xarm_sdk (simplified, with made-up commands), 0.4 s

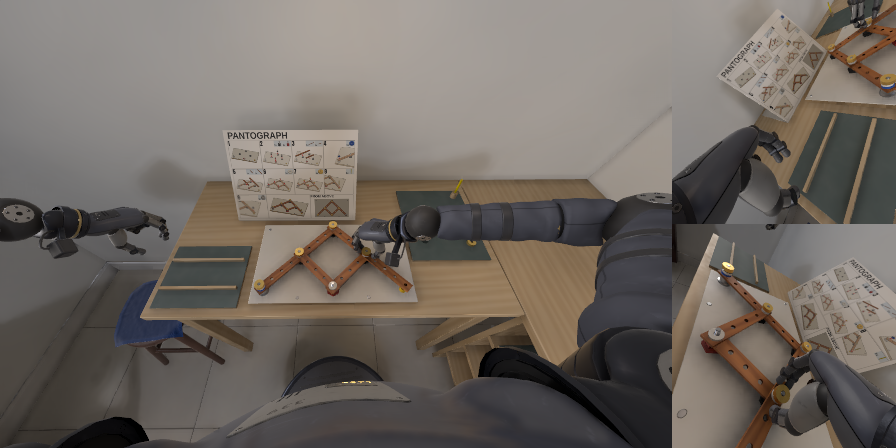R 440 -151 68, -1 -1 -100, 67 74 -1, 30, tips 15 25 124, 24 69 125, 6 69 125, -10 41 64, -21 39 57. L 502 412 152, 0 0 -100, -74 68 0, 41, tips 15 -19 124, 24 -75 125, 6 -75 125, -10 -40 65, -21 -39 59. Base. Head -9 53. Camera 123 -12 640, 60 -9 -80, -15 -99 0
right.set_servo_cartesian([439.7, -151.4, 68.5, -179.3, 0.1, 137.6])
right.set_gripper_position(263)
right.move_thumb(15.3, 24.6, 124.3)
right.move_index(24.2, 69.3, 125.1)
right.move_middle(6.0, 69.2, 125.3)
right.move_ring(-9.8, 40.9, 63.5)
right.move_little(-21.1, 39.1, 56.9)
left.set_servo_cartesian([501.5, 412.4, 152.0, -179.8, -0.1, -132.5])
left.set_gripper_position(364)
left.move_thumb(14.9, -18.9, 123.9)
left.move_index(23.8, -75.1, 125.3)
left.move_middle(6.4, -74.9, 125.2)
left.move_ring(-9.5, -40.3, 65.5)
left.move_little(-21.0, -38.8, 59.4)
base.move(0.0, 0.0, 0.0)
head.move(-8.5, 52.7)

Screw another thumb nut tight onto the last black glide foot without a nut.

right.set_servo_cartesian([442.1, -152.0, 69.1, -179.6, -0.1, 162.5])
right.set_gripper_position(260)
right.move_thumb(15.5, 24.6, 124.4)
right.move_index(24.1, 69.0, 125.1)
right.move_middle(5.9, 69.0, 125.4)
right.move_ring(-9.7, 40.3, 66.1)
right.move_little(-21.0, 39.1, 59.3)
left.set_servo_cartesian([501.6, 412.9, 151.3, -179.8, -0.2, -132.5])
left.set_gripper_position(367)
left.move_thumb(15.0, -18.7, 123.9)
left.move_index(23.8, -75.4, 125.2)
left.move_middle(6.4, -75.0, 125.1)
left.move_ring(-9.6, -40.3, 65.2)
left.move_little(-21.4, -39.5, 58.7)
